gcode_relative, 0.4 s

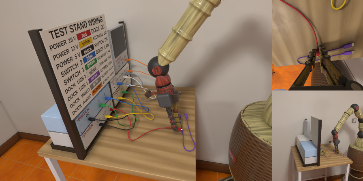R 455 -19 37, -22 7 -97, -29 -96 -1, 10. Base. Camera 515 573 549, 14 -87 -48, -99 -10 -10

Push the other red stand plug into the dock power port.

G91 G1 X13.6 Y-19.1 Z50.8 A-0.1 B-0.3 C-20.0 S0.1
